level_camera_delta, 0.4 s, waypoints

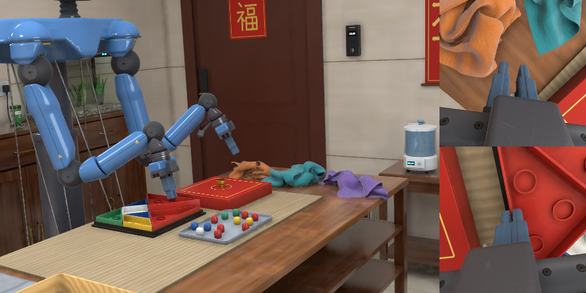R -194 502 1922, 21 97 -15, -58 0 -82, 3. L 36 434 2312, 44 90 1, -2 2 -100, 13. Base. Camera 1386, -1 18 98, 100 6 0

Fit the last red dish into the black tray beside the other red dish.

R499510499500500500497 L500500500 B500500500
